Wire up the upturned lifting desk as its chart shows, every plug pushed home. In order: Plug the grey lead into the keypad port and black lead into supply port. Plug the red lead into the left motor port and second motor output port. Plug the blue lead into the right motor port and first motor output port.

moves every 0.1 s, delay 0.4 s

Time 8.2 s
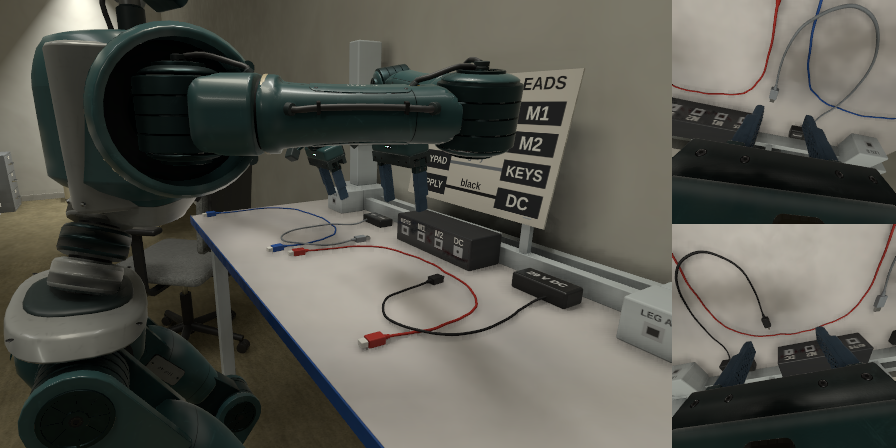C516 R531551446516598509450500586080e535504369 L500557503530594515455500589050e423505541

R515523494503500495500 L511514502500501499500
R507512497 L506506501
L502502500
hold
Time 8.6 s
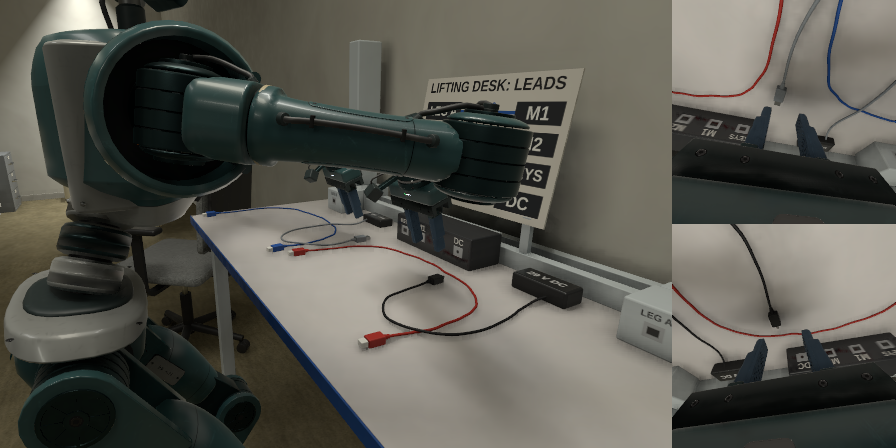C516 R542569442526595516447500585044e534514359 L510569505530594514457500590035e430511539

hold
hold
R500513499500498500497 L499513496500501500496
R499526498 L498525493501502500500
R500528498500499500500 L498527495e504508497
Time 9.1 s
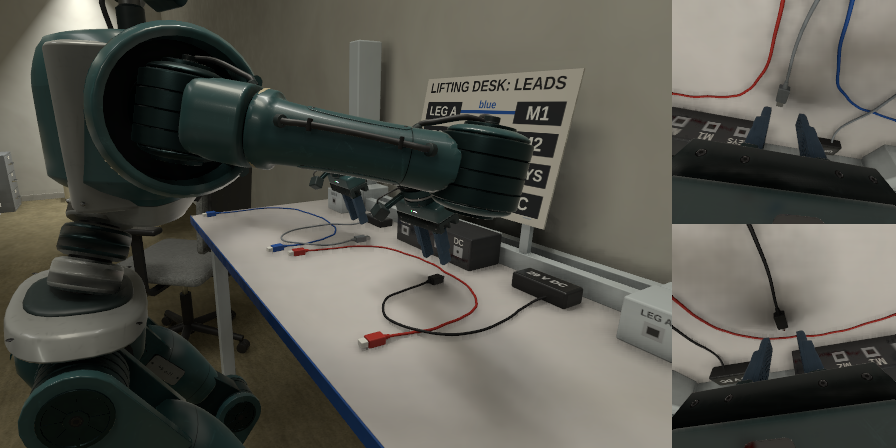C516 R545573441529594518447500585035e534517356 L513571505531594514457500590035e431513538

R500521500500499500500 L499521498
R499511500 L500511500
R499504500
hold
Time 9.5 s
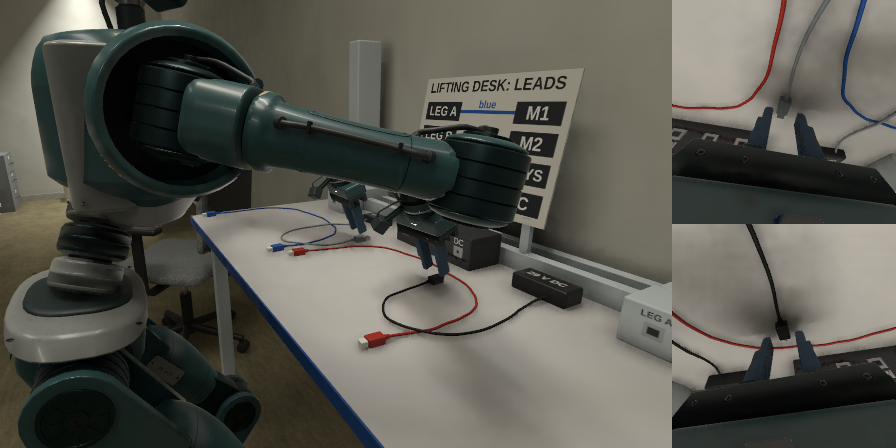C516 R545580440529594519446500584032e533520356 L512578503531594514459500591031e432516537

hold
R500500500500500500468 L499500500500500500469
hold
hold
hold
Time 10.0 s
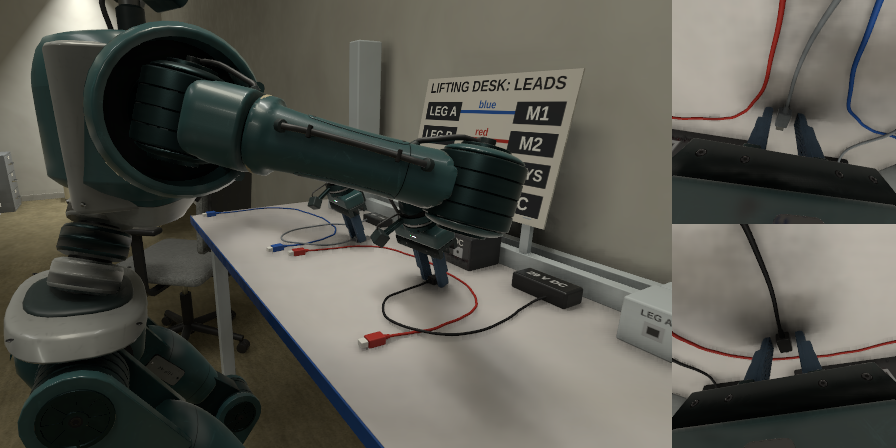C516 R545585440529594519445500584032e532522356 L512583503532594515459500591031e433517537

hold
hold
R502495504500501500500 L505494497
R505485511499502500500 L514483492500498500500
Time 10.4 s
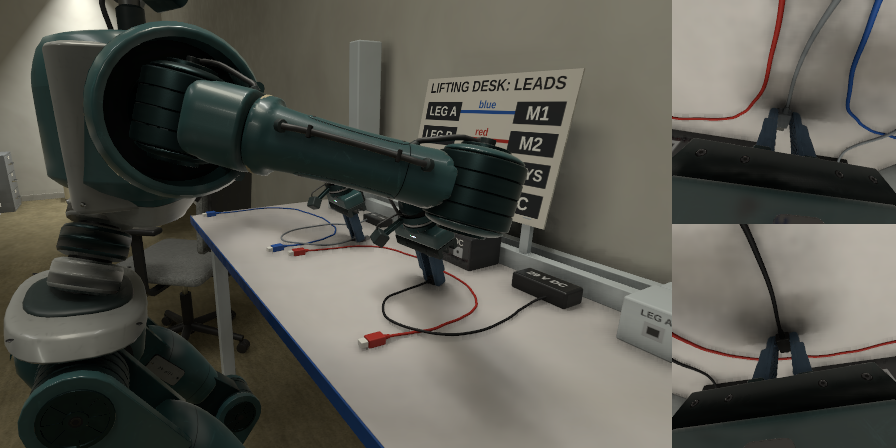C516 R545585440529594519445500583017e532522356 L512582503532594514459500591017e432517537

R508481522499504500500 L525479486500496500500
R511484532500505501500 L535485481500496500500
R511491533500504501500 L536494480500497500500
R509497526500503500500 L529500483500497499500
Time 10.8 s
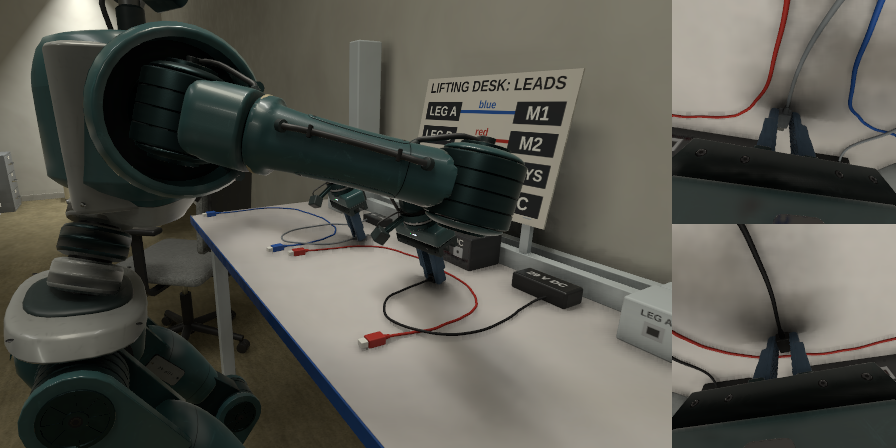C516 R545583441529594519446500584016e533522356 L513581502531594515459500591017e433517537

R506498516 L518502489
R502499507
R500500502 L502500500
L500500500
